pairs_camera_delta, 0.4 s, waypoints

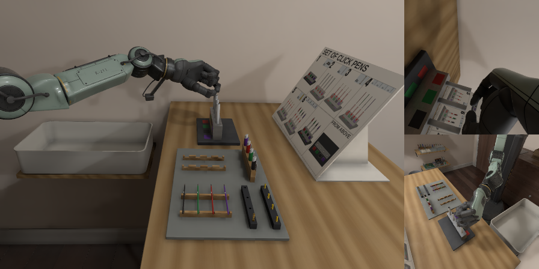R 53 -136 911, 85 51 -11, 39 -48 79, 3, tips 22 39 129, 24 72 131, 8 52 84, -13 49 74. Camera 1225, 3 -90 -43

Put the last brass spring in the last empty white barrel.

position x=+1 y=-7 z=-9 grip=-1 thumb thumb_x=+0 thumb_y=+1 thumb_z=+0 index index_x=+0 index_y=+1 index_z=-1 middle middle_x=+0 middle_y=+0 middle_z=+5 ring ring_x=+0 ring_y=+0 ring_z=+5
